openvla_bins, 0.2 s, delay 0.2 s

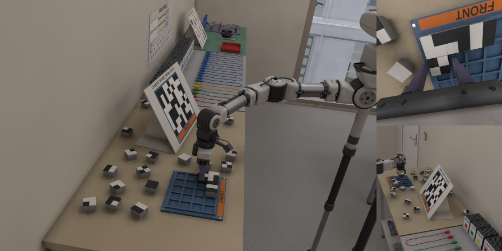R 54 176 1337, -7 88 46, -14 45 -88, 55. Base. Camera 818, 7 -88 -47

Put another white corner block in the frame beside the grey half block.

123 95 114 120 179 147 238 128 128 128
